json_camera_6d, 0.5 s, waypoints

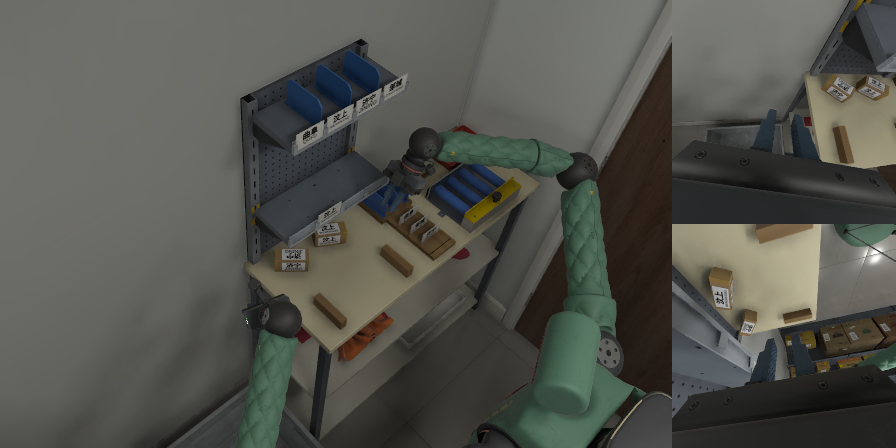R 150 -54 1853, -44 80 42, 68 60 -42, 22. L -201 208 1650, -39 -4 92, 88 -32 36, 22. Base. Camera 1656, 8 -64 -76
{"right": {"position": [0.150, -0.054, 1.853], "rotation": [0.587, -0.096, 0.804, 0.679, 0.598, -0.425], "gripper": 0.022}, "left": {"position": [-0.201, 0.208, 1.650], "rotation": [-0.281, -0.946, -0.162, 0.877, -0.322, 0.356], "gripper": 0.022}, "base": [0.000, 0.000, 0.000]}

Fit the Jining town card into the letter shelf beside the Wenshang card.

{"right": {"position": [0.280, -0.047, 1.997], "rotation": [0.589, -0.098, 0.803, 0.681, 0.595, -0.427], "gripper": 0.022}, "left": {"position": [-0.201, 0.207, 1.650], "rotation": [-0.282, -0.946, -0.161, 0.877, -0.322, 0.356], "gripper": 0.022}, "base": [0.000, 0.000, -0.001]}
